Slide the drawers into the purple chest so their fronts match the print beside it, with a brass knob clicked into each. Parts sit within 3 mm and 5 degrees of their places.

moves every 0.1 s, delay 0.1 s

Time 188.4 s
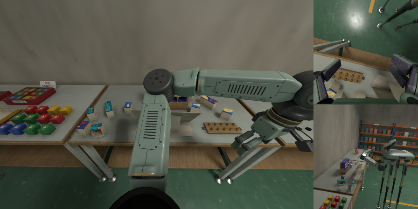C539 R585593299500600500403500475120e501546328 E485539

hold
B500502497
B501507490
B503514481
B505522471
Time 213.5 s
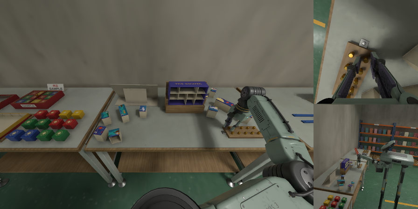C539 R613631355500600500463500593024e588583269 E511539

hold
hold
hold
hold
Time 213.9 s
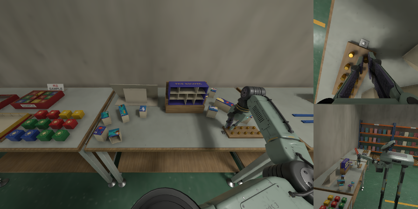C539 R613630355500600500463500593011e588583269 E511539

hold
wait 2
R500493500
R499485500500499500500e501490501
R491477500500496500500e501485501
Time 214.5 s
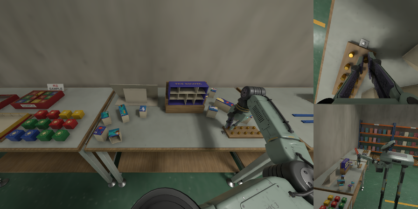C539 R613630355500600500463500593011e588583269 E511539

R481475501499491500500
R467478504499481500500
R456484506500472501500e500487499
R448489507500462501500e499483499
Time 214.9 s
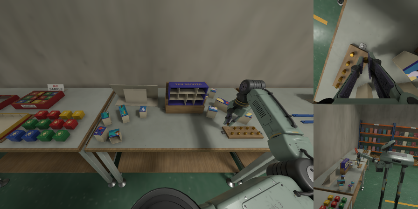C539 R606621355501600500451500587011e588579269 E511539

R447490508500456501500e498488503
R446492510499452501500e496495511
R447493510499452501500e495494514
R448494510500452500500e494484513
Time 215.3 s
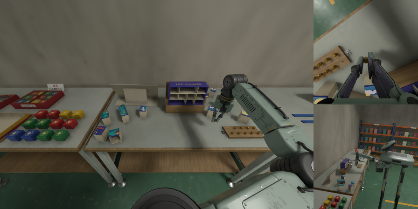C539 R585616359500600500411500545011e587573270 E511539

R448493511500453501500e493486515
R448492511500453501500e492492519
R448493512500452501500e490500525
R449493512500453501500e489500525
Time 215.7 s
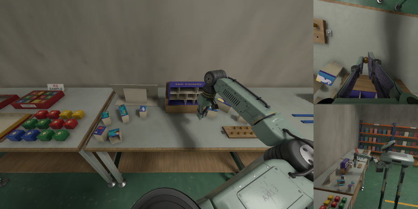C539 R563614363500600500402500478011e584569277 E511539

R447493512500452501500e486496528
R447492513500451500500e483484527
R448493513500452500500e481485528
R449492513500452500500e480492529
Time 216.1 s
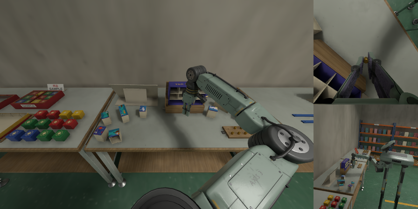C539 R542611369500600500438500422011e579566288 E511539

R448493514500452501500e479499530
R449493514500452501500e476500532
R448493514500452501500e473502533
R447493514500451500500e471500531
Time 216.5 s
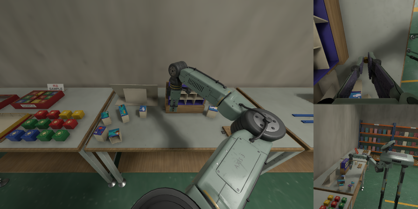C539 R521608374500600499500499400011e570564300 E511539

R448494515500452500500e468492529
R449495515501452501500e467487526
R449496515501452501500e466493525
R449498515501453501500e463500526
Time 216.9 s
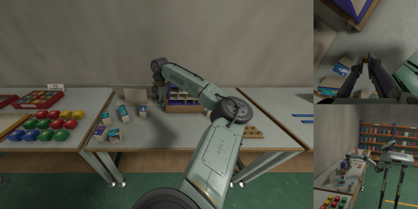C539 R500605380500600499564499423011e557561313 E511539

R450500515500454500500e461503525
R455505514500459500500e463504522
R462510512501465501500
R476512508501476501500
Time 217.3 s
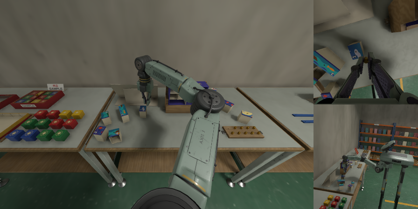C539 R480605387501600499597499477011e541562324 E511539

R488511504501485500500
R497507501500493500500
hold
hold
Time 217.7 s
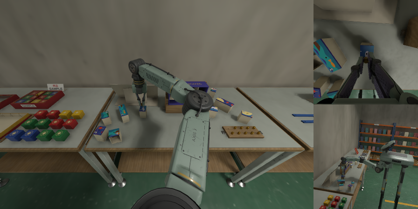C539 R473609389500600500600500502011e536565327 E511539

hold
R501503502
R502507504
R502510503
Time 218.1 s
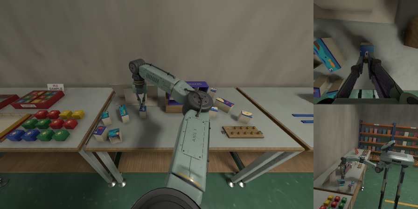C539 R473610389500600500600500502011e536565327 E511539

R500511501
R500511500
R500509500
R500505500
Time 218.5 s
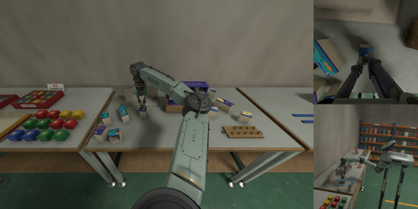C539 R473614390500600499600500502011e536568327 E511539

R500502500
hold
hold
R500504500e501498499
R500507500
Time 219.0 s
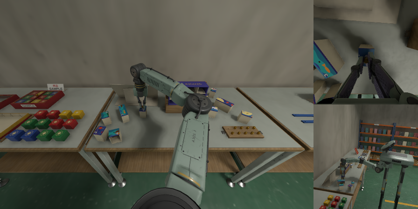C539 R473616390500600500600500502011e536568327 E511539

R500509500
R500513500
hold
R500512500
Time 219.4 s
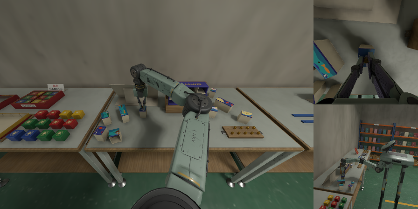C539 R473616390500600500600500502011e537568327 E511539

hold
hold
R500499500
R501487498
R509477492501503500500
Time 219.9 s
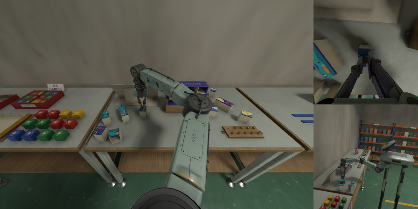C539 R473616390500600500600500502011e537568327 E511539

R520473483503507500500e524484486
R534481477508516501500e546486472
R545490474514525502500
R553495475522531504500
